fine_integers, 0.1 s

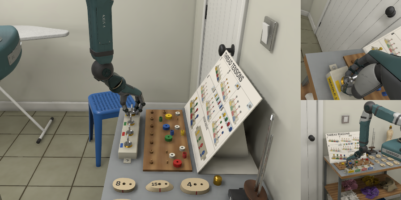R 504 142 43, 0 0 -100, 96 27 0, 19, tips 15 30 124, 22 65 126, 4 64 125. Camera 329 -836 615, 22 86 -46, 97 -25 0
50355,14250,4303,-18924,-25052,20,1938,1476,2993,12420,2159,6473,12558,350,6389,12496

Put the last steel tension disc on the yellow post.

50347,14248,4308,-18931,-25053,27,449,1476,3193,12420,2159,6373,12558,351,6289,12496
